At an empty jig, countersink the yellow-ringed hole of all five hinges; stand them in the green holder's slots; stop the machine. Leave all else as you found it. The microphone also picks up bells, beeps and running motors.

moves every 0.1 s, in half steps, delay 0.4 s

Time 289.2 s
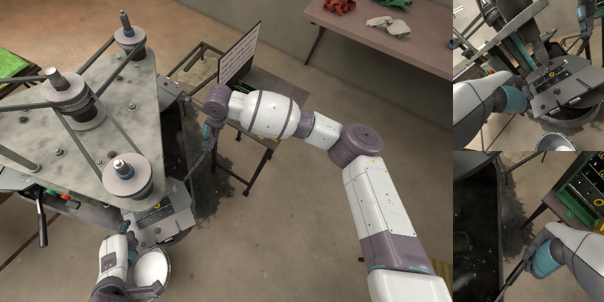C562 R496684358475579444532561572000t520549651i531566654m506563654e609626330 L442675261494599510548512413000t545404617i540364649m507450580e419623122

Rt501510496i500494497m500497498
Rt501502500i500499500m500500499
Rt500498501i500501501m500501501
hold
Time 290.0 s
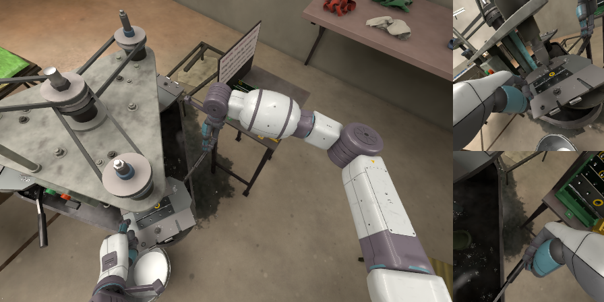C562 R495684358474578443532562571000t520551652i530566655m506563654e609626330 L442675262494599511548513413000t545404617i540364649m507450580e419624122

hold
Ri500499500
R500500497 L500502500
R497496489493498501500t500498500i500501500m500503500 L500514500
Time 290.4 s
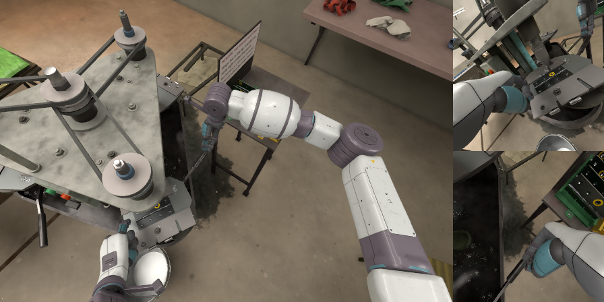C562 R495684358474578443532562571000t520550652i530565654m506563654e609626330 L442675262494599511548513413000t545404617i540364649m507450580e419624122

R495490475484498507500t500491501i500507500m500509500 L500526500e501506501
R493486459474496511500t500487501i500510500m500511500 L506528503
R492484446467496512500m500510500 L514518506
R492484443465496512500t501494500 L527508513
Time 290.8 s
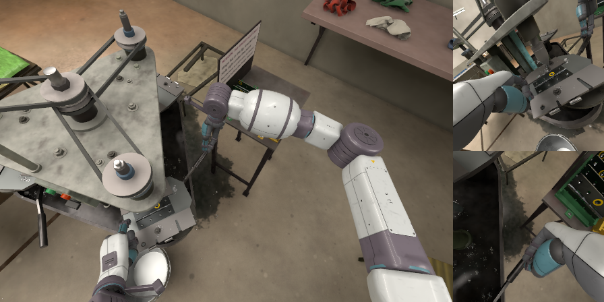C562 R495684357474577442532563571000t520550652i530566654m506564654e609626330 L442676262494599511548513413000t545404617i540364649m507450580e420624122

R493486442463494514500t501499500 L535504519
R496494445462494515500 L548502526
R500502449460494514500 L556500529e504506552
R506510452460494514500 L562500532e505504559
